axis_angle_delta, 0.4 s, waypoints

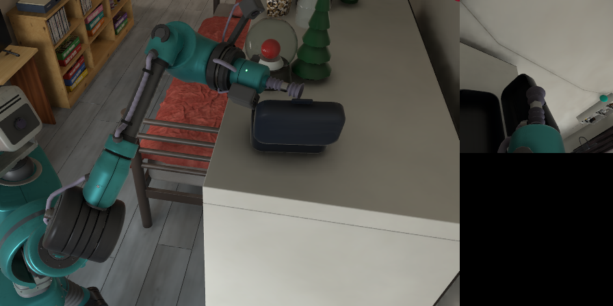R 366 -460 1592, 43 -90 0, -58 -27 77, 40. Camera 20 -769 1901, 44 58 -68, 81 -58 3

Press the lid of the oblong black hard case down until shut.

position: -0.2 0.1 1.4; rotation: 0.05 0.90 0.43 12.2
